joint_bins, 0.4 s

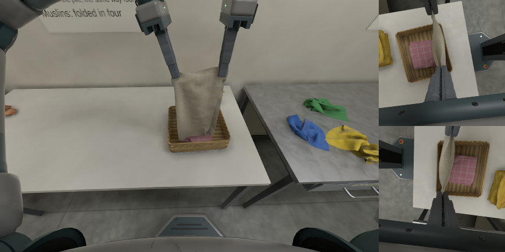R joints 134 26 -110 97 -47 87 -26, 526 -102 381, -8 4 -100, 100 -2 -8, 2. L joints 113 28 -82 98 122 -92 -15, 527 44 377, -9 -24 -97, -100 2 8, 2. Torso joints 653. Base. Head 0 49. Camera 134 0 575, 66 0 -75, 0 -100 0

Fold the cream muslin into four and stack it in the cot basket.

132 130 129 135 131 127 133 9 132 130 127 135 132 131 133 0 127 128 128 128 128 128
